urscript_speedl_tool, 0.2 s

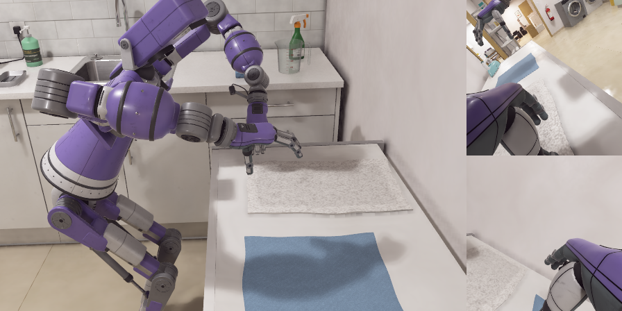R 74 500 976, 39 89 24, 90 -42 9, 96, tips 15 -12 123, 21 106 124, 4 106 125, -13 107 122. L 44 644 1343, 0 100 -8, 1 8 100, 52, tips 15 -14 124, 21 -80 126, 4 -80 125, -12 -81 122. Camera 712, -1 45 89, 100 3 0

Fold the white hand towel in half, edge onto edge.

speedl(in_tool([-0.038, 0.152, 0.024, -0.81, 0.16, -0.03]), a=5) # right
rq_move(0) # right
set_thumb([0.000, 0.000, 0.000]) # right
set_index([0.000, 0.000, 0.000]) # right
set_middle([0.000, 0.000, 0.000]) # right
set_ring([0.000, 0.000, 0.000]) # right
speedl(in_tool([0.000, 0.000, 0.000, 0.00, 0.00, 0.00]), a=5) # left
rq_move(117) # left
set_thumb([0.000, 0.000, 0.000]) # left
set_index([0.000, 0.000, 0.000]) # left
set_middle([0.000, 0.000, 0.000]) # left
set_ring([0.000, 0.000, 0.000]) # left
